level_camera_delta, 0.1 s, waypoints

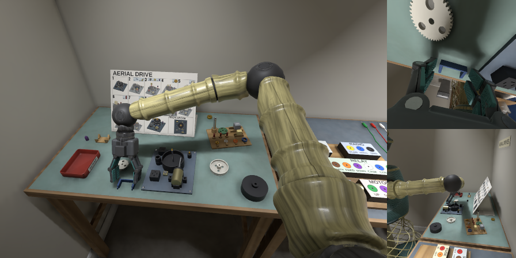R -252 589 434, -4 86 -51, 100 0 -8, 72. Base. Head -28 39. Camera 1444, 0 63 77, 100 0 0

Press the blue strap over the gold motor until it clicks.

R499497487458500504500 B500500500 E502499
